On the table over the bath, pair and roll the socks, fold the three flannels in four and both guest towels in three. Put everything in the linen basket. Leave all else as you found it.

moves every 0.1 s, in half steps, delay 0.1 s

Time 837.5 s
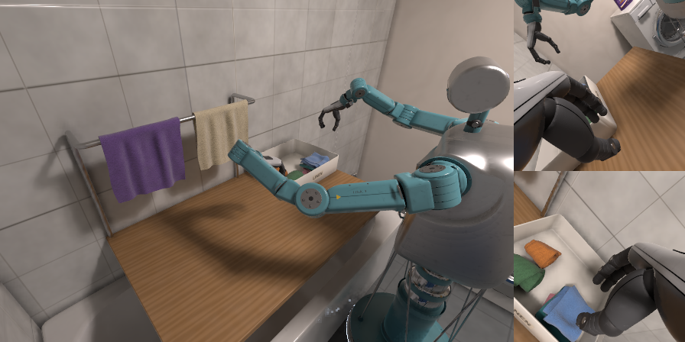C531 R585610542500600500423499563045t516517624i521577625m504576625e669594529 L516631455518597515424523439036t515479624i521428625m504428625e539606394

Re495508497 L499502501
L499500501
hold
hold
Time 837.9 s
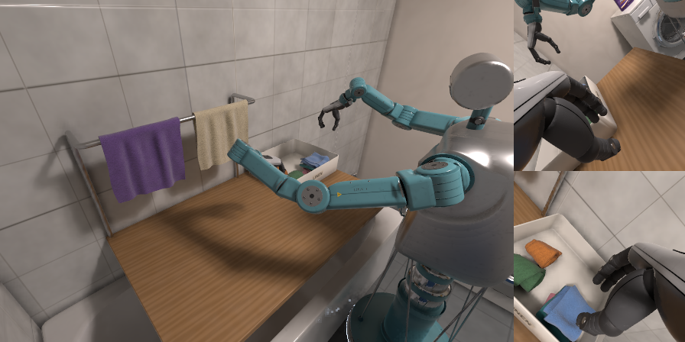C531 R585610542500600500423501563045t516517624i521577625m504576625e669595529 L516631455518597514424523439036t515479624i521428625m504428625e539607394

R500498500 B500502500
B500509500
L499500499 B500519500
B500529500
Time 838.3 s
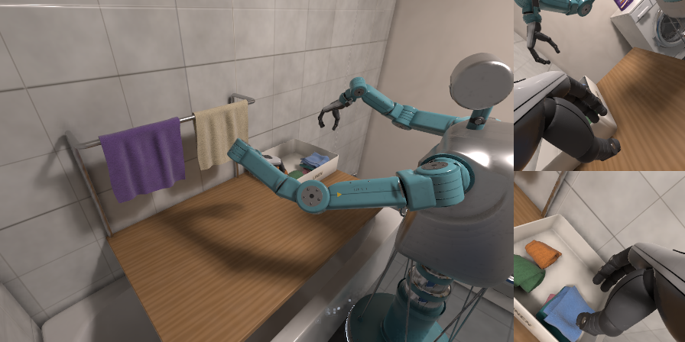C531 R584610541500600499423500563045t516517624i521577625m504576625e666595526 L515631454518597514424523439036t515479624i521428625m504428625e536606391

B500538500
B500546500
B500553499
B500558499
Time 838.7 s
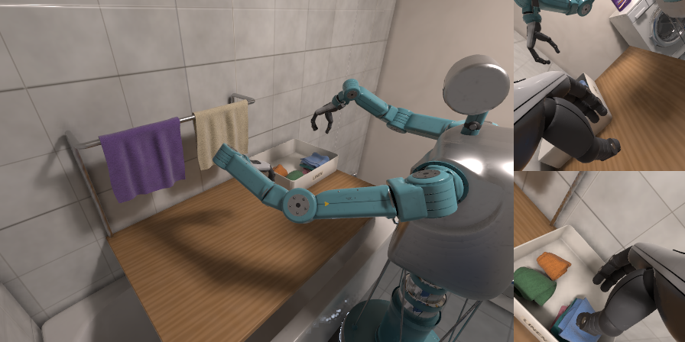C531 R570610528500600500423500563045t516517624i521577625m504576625e651595513 L501631442518597514424523439036t515479624i521428625m504428625e522606378

B500562500
B500565500
B500567499
B500566499
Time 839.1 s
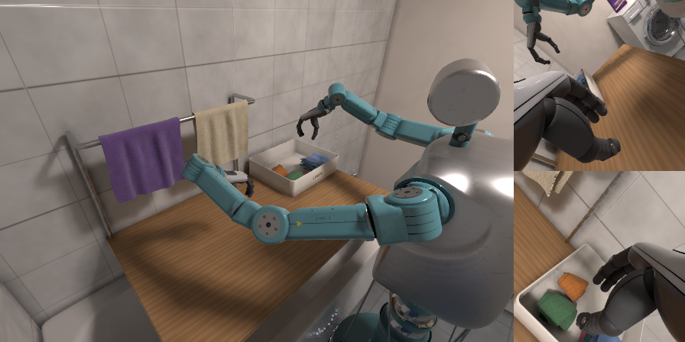C531 R549610509500600500423500564045t516517624i521577625m504576625e630595493 L480631423518597514424523439036t515479624i521428625m504428625e500606359

B500563500
B500560500
B501555500
B501549500
